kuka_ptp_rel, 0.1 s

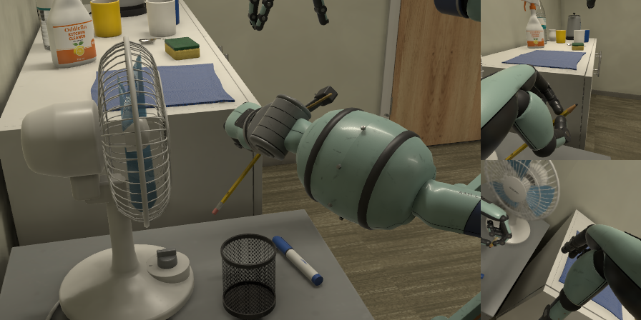R joints 93 64 -59 126 78 -98 57, 465 -267 1024, 0 0 -100, 100 0 0, 96, tips 15 -12 123, 21 106 124, 4 106 125, -13 107 122. L joints 68 16 -68 77 109 -49 -10, 543 -130 857, -39 -52 -76, -51 81 -29, 0, tips 18 -36 106, 19 -54 108, 7 -44 67, -10 -41 60. Torso joints 261. Camera 761 696 1237, -18 -88 -43, -98 21 -2

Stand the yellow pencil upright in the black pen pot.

L: PTP_REL {A1 -0.91, A2 1.84, A3 1.19, A4 1.60, A5 1.22, A6 0.81, A7 2.70}
L: GRIP(0.6)
